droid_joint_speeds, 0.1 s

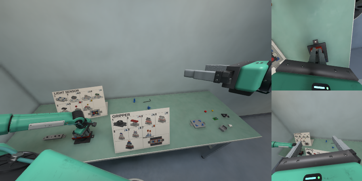R joints 69 38 -21 142 -108 86 45, 436 -102 1507, 64 70 -32, 71 -69 -11, 110. L joints 36 84 -77 117 -117 58 -50, 358 468 934, 0 2 -100, -100 1 0, 9. Torso joints 837. Base. Head 15 40. Camera 137 24 1638, 74 20 -64, 26 -96 0

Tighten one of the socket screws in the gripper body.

[0.00, 0.00, 0.00, 0.00, 0.00, 0.00, 0.00, 0.00, 0.00, 0.02, 0.00, 0.01, 0.04, -0.01, -0.05, 1.00, 0.000, 0.000, 0.000, 0.00, 0.00, 0.00]
